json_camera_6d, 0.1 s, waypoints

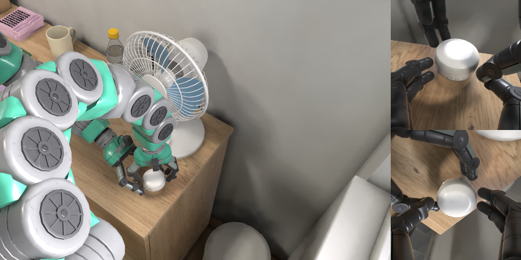R -114 127 987, -7 62 78, 97 -15 21, 64, tips 0 -41 145, 12 40 147, -12 40 146. L -130 137 1015, 71 70 11, -51 61 -60, 67, tips 0 43 146, 12 -41 147, -12 -41 147. Camera 923, 7 -61 -79
{"right": {"position": [-0.114, 0.127, 0.987], "rotation": [-0.243, -0.774, 0.585, 0.967, -0.147, 0.208], "gripper": 0.064, "thumb": [0.000, -0.041, 0.145], "index": [0.012, 0.040, 0.147], "middle": [-0.012, 0.040, 0.146]}, "left": {"position": [-0.130, 0.137, 1.015], "rotation": [0.487, -0.374, -0.789, -0.513, 0.609, -0.605], "gripper": 0.067, "thumb": [0.000, 0.043, 0.146], "index": [0.012, -0.041, 0.147], "middle": [-0.012, -0.041, 0.147]}}

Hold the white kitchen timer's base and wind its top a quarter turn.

{"right": {"position": [-0.114, 0.131, 0.991], "rotation": [-0.242, -0.776, 0.582, 0.967, -0.148, 0.205], "gripper": 0.055, "thumb": [0.000, -0.036, 0.145], "index": [0.012, 0.035, 0.147], "middle": [-0.012, 0.035, 0.146]}, "left": {"position": [-0.126, 0.141, 1.017], "rotation": [0.497, -0.370, -0.785, -0.507, 0.610, -0.608], "gripper": 0.058, "thumb": [0.000, 0.038, 0.146], "index": [0.012, -0.036, 0.147], "middle": [-0.012, -0.036, 0.147]}}
